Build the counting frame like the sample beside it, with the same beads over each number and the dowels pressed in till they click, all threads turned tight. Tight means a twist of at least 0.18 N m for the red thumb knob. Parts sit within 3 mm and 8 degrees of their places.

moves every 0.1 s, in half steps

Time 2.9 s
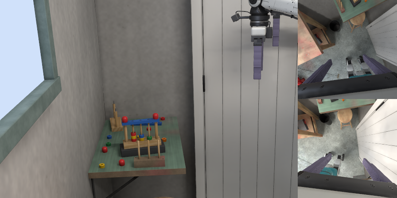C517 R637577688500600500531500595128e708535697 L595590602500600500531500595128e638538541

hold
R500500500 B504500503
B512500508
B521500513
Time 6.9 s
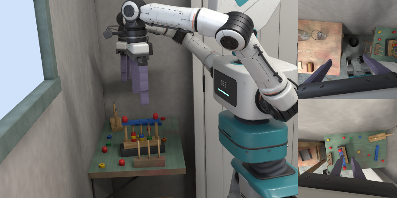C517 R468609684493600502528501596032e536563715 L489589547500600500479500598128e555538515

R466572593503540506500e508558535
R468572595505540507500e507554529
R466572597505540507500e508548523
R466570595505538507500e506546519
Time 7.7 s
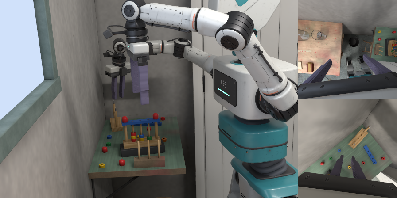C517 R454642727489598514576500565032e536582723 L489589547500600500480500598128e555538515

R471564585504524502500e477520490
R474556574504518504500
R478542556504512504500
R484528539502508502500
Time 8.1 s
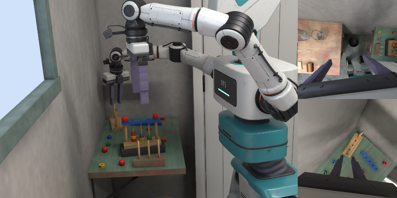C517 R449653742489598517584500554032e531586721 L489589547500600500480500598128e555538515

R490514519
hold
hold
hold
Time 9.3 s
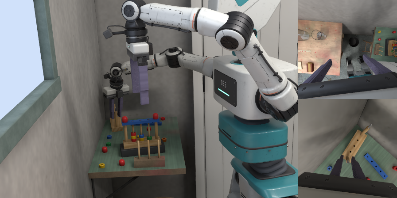C517 R448672744489598518585500553032e528592719 L489589547500600500480500598128e555538515

R500512500
hold
hold
hold
R500500500500502500468
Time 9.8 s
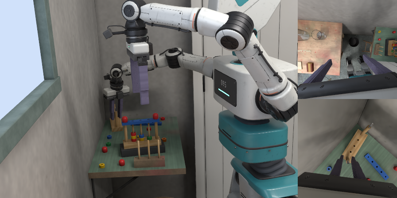C517 R448673744489598517585500553032e528592719 L489589547500600500480500598128e555538515

hold
hold
hold
hold
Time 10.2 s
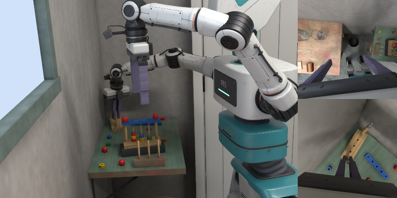C517 R448673744489598518585500553013e528592719 L489589547500600500480500598128e555538515

hold
R500498500
R500486496
R503474490500502500500
R510472477502504500500
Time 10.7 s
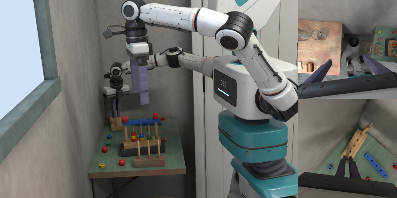C517 R448670743489598517585500552013e529592720 L489589547500600500480500598128e555538516

R518474462502506500500
R525484448500510500500
R531492437500512500500
R533498431500514500500
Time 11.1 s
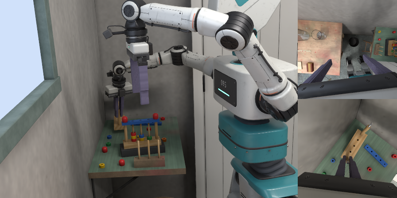C517 R453667732490598519589500546013e534590723 L489589547500600500480500598128e555538516

R531500431500514500500
R529506439498512500500
R523510450498508500500
R518518464500506500500
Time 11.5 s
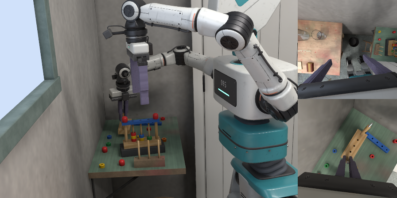C517 R460668718492598519593500538013e537591725 L489589547500600500480500598128e555538516

R513522475500504500500
R505522486500502498500
R502516496
R500508500
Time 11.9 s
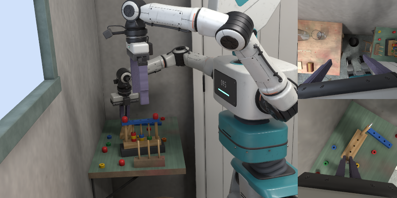C517 R461673715493598519593500536013e536592725 L489589547500600500480500598128e555538516

hold
hold
hold
R500502500500502500512
hold
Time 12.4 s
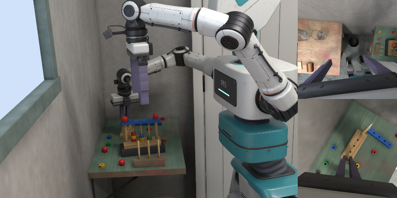C517 R461673715493598520594500535013e536592725 L489589547500600500480500598128e555538515

R500502500500500500500
hold
hold
hold
R500486500
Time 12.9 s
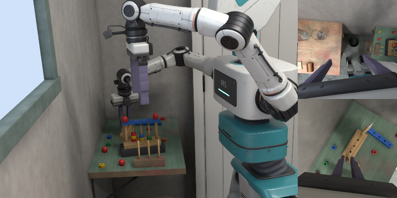C517 R461673715493598520594500535025e536592725 L489589547500600500480500598128e555538515

R500464500
R500440500
R500418500
R503406488500496500500
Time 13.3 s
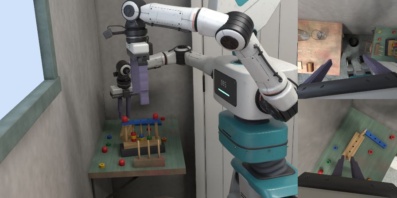C517 R461661715492598519594500535025e538590725 L489589547500600500480500598128e555538515

R507404467498488498500
R513420437496480498500
R517448409494474495500e491476491
R523472394494468495500e483476486
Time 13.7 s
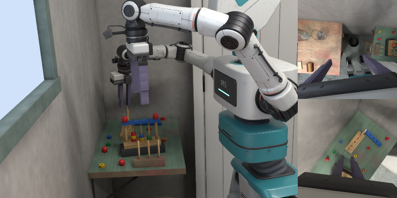C517 R464643702491598516588500548025e537586724 L489589547500600500480500598128e555538516

R524486388492466495500
R526492386493464493500
R526494386493464493500
R526494384493462493500
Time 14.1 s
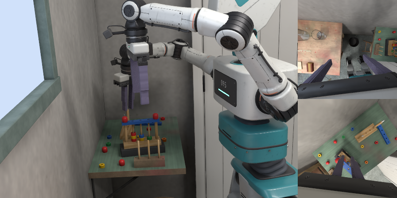C517 R470641677492599509571500570025e531582720 L489589547500600500480500598128e555538516

R526494386493462491500e462472464
R526494386493464491500
R526496386495466493500
R526508390495468493500
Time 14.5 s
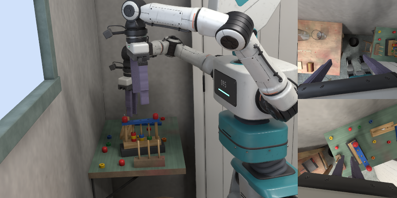C517 R475639654495600504551499586025e522576710 L489589547500600500480500598128e555538516

R525528396495472493500e455490445
R520550420497478494500e463500454
R511568457498484496500
R504570484498492498500
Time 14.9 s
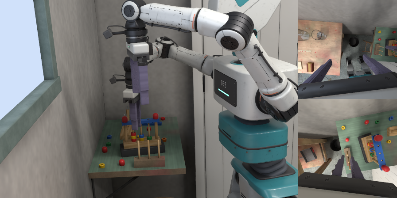C517 R480650634500600501532499595025e513577700 L489589546500600500480500598128e555538516

R500556496
R498534500
R500514502
hold
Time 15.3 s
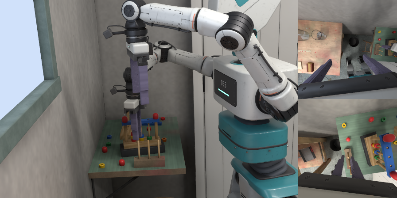C517 R480658633500600501531499595025e512580700 L489589547500600500480500598128e555538516

R500500500
hold
R500508502
R501522506
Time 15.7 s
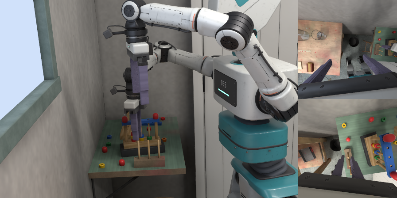C517 R480658633500600501532499595025e512581700 L489589547500600500480500598128e555538516

R501538506
R502550502
R500556500e494514497
R500554500
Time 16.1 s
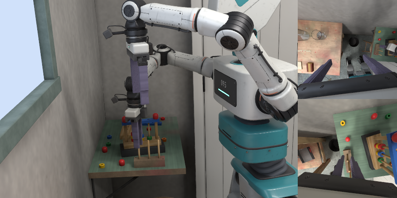C517 R480669634500600501531499595025e511584700 L489589547500600500480500598128e555538516

R500544500
R500532500
R500520500
R500508500
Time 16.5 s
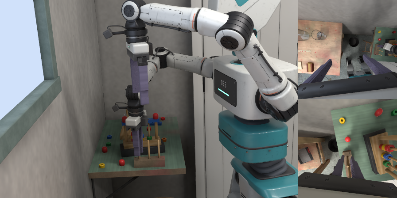C517 R480677634500600501531499595025e510587699 L489589547500600500480500598128e555538516

hold
hold
R500500500498498500475
hold
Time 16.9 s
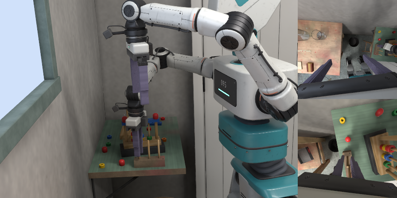C517 R480677634500600500531500595025e510588699 L489589547500600500480500598128e555538516

R500500500500500500500
hold
hold
hold
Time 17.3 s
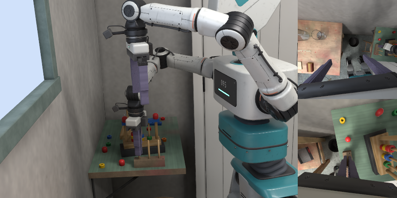C517 R480677634500600500531500595007e510588699 L489589547500600500480500598128e555538516

R500488500
R500468500
R500444500
R500422500
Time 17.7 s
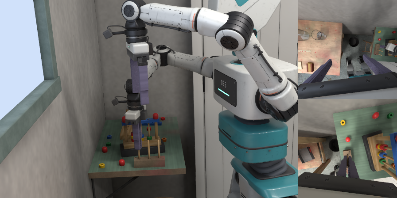C517 R480668634500600500531500595006e511585700 L489589547500600500480500598128e555538516

R500404500
R500390500e514454501
R497384506500502500500e514454499
R491384513500506500500e514460499
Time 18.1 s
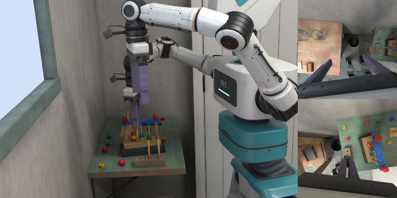C517 R479643635499600500532501595006e514576702 L489589547500600500480500598128e555538516

R472412535502510498500e516472506
R447458565502514498500e514494516
R431498585500518500500e514514524
R426524593500522500500e510520521
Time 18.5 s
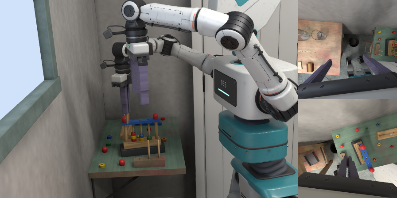C517 R468635650501600499543500590006e518574705 L489589547500600500479500598128e555538515

R428536593502524500500
R432538593502526502500
R440540596502526502500
R447540601502528502500
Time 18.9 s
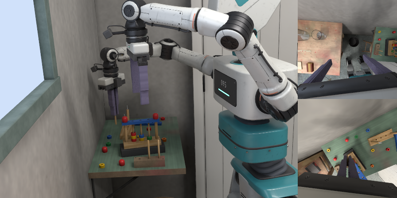C517 R454644671501600500560500580006e518579708 L489589547500600500480500598128e555538515

R459542606502528502500
R474542610502528502500
R488542611502528502500e523516527
R502540613502528500500
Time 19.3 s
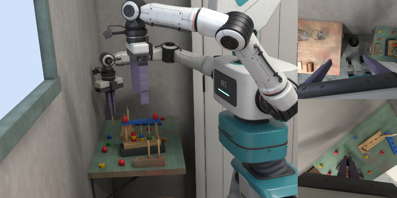C517 R449653696500600500576500565006e521584712 L489589547500600500480500598128e555538515

R515538610502528500500
R527538609502526500500
R535536610500524500500
R537536608500522500500
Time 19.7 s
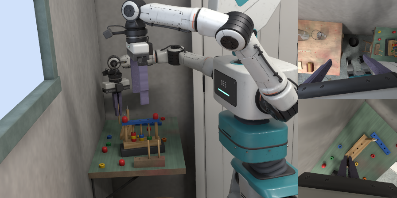C517 R455661721501600500588500548006e529589720 L489589547500600500480500598128e555538515

R536534600502520500500
R533532590502516500500
R525530571500512500500
R515530548500508500500
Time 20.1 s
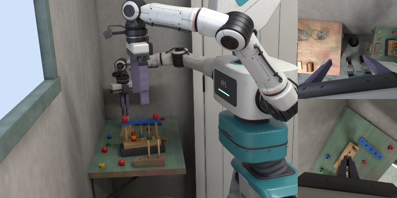C517 R462668739500600500592500538006e535593724 L489589547500600500480500598128e555538515

R507522525502504500500
R503510508
hold
hold
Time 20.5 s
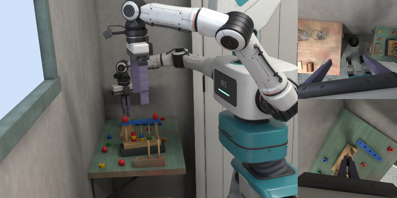C517 R463671741500600501593499537006e535594724 L489589547500600500480500598128e555538515

R502504500
R504510500
R502512500
R500514500
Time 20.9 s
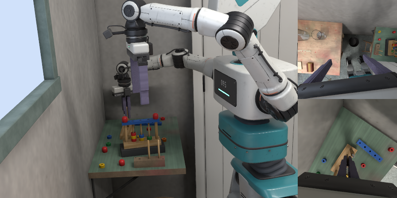C517 R463673741501600500593499537006e535595724 L489589547500600500480500598128e555538516

R500516500
R500516500
R500518500
R500524500
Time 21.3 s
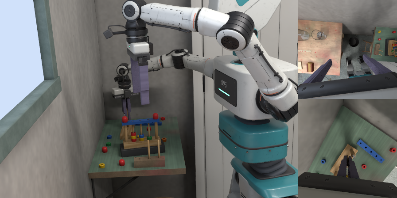C517 R463675741500600501593500537006e535595724 L489589546500600500480500598128e555538516

R500528500
R502532500
R502536502
R502540502
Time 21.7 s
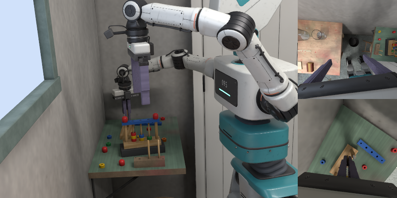C517 R463677741500600501593500537007e535596724 L489589546500600500480500598128e555538515

R502536500
R502534500
R500524502
R500514502e498496498
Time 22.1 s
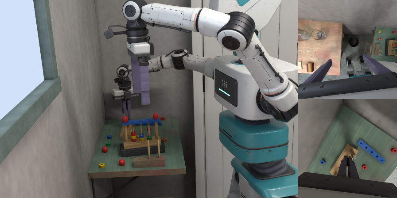C517 R463677741500600501593499537006e534596724 L489589546500600500480500598128e555538515

R500506500
R500502500
R500500500
hold
hold
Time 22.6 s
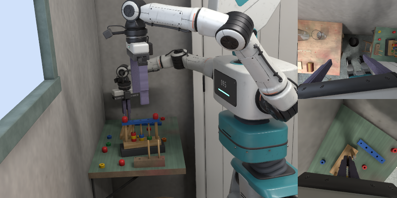C517 R463677741500600501593499537006e535595724 L489589547500600500479500598128e555538515

R500510500
R500522500
R500532500
R502540500
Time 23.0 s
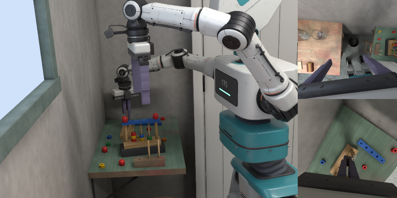C517 R463677741500600501593500537007e534595723 L490589546500600500480500598128e555537515

R502542502
R502538502
R502526502
R500516502
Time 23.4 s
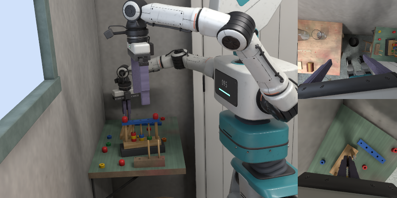C517 R463677741500600501593500537006e534595724 L489589546500600500479500598128e555537515

R500506502
R500498502
R500496502
R500496500
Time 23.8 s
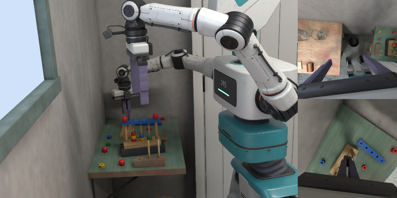C517 R463677741501600501593499537006e535595724 L489589547500600500479500598128e555538515

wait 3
R500498500500500500511
hold
hold
R500500498
